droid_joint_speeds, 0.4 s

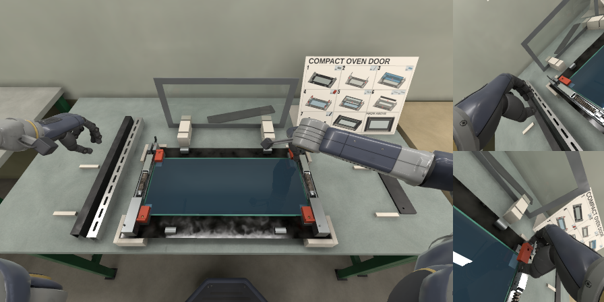R joints 48 79 -103 99 36 -70 60, 541 -233 909, 0 -25 -97, 100 -1 1, 26, tips 15 18 124, 15 73 126, 7 45 65, -10 42 58, -21 41 53. L joints 94 79 -83 106 85 -53 -4, 469 372 1030, 17 -5 -98, -95 25 -18, 17, tips 15 -31 125, 23 -63 125, 6 -63 126, -10 -40 66, -21 -40 59. Torso joints 598. Base. Head 0 51. Camera 109 1 1453, 62 0 -78, 0 -100 0

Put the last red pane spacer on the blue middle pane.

[0.01, -0.01, -0.01, -0.03, 0.00, 0.04, -0.03, 0.89, 0.000, 0.000, 0.000, 0.000, 0.000, 0.000, 0.000, 0.000, 0.000, 0.000, 0.000, 0.000, 0.000, 0.000, 0.000, 0.00, 0.00, 0.00, 0.00, 0.00, 0.00, 0.00, 0.82, 0.000, 0.000, 0.000, 0.000, 0.000, 0.000, 0.000, 0.000, 0.000, 0.000, 0.000, 0.000, 0.000, 0.000, 0.000, 0.000, 0.000, 0.000, 0.000, 0.00, 0.00]
